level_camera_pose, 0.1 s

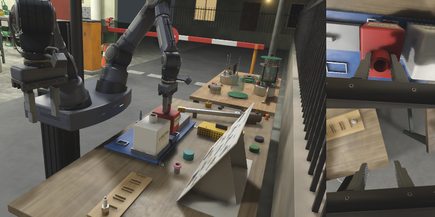R -268 255 597, 0 100 0, -58 0 -82, 48. L 48 422 1149, 0 100 1, -41 0 -91, 34. Base. Camera 592, 3 35 94, 100 -7 0
R433564399500600500442500418048 L512605537500600501459500409034 B500500500

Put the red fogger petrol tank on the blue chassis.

L512608537500600501459500409025
